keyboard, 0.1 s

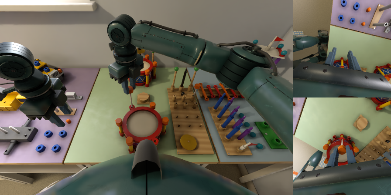R -64 342 354, -1 100 1, 64 0 76, 24. L -270 357 234, 0 100 1, 0 -1 100, 36. Base. Head 0 48. Camera 546, 0 74 67, 100 0 0

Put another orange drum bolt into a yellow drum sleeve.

R> f8 x10
